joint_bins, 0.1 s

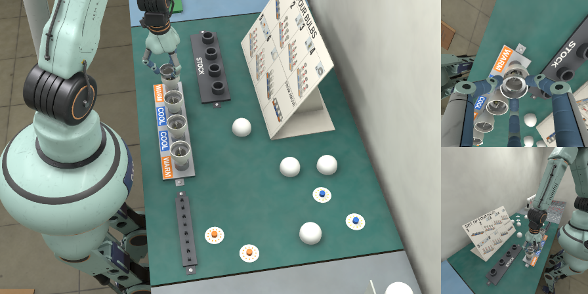R joints -55 30 127 -19 20 72, 224 318 113, 5 -1 -100, 100 1 5, 43, tips 0 -31 146, 25 15 146, -26 14 146. Torso joints 311. Base. Camera 228 -902 1265, 7 62 -78, 99 -14 -2

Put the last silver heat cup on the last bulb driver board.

128 129 127 128 128 128 51 128 128 128 128 128 128 128 128 128 128 128 128 128
